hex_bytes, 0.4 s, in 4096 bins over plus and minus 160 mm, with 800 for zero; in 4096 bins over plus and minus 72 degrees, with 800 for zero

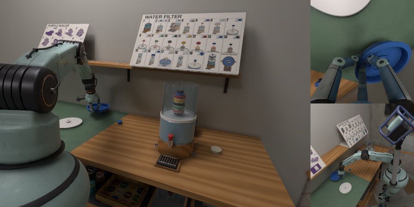R -420 421 1134, 1 96 27, 3 -27 96, 0, tips 0 -9 145, 5 4 145, -4 4 146. Base. Camera 484, 2 29 96, 100 -5 0

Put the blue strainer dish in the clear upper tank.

5326124A97FF8027F9AE4800800800800800800800800800800800800
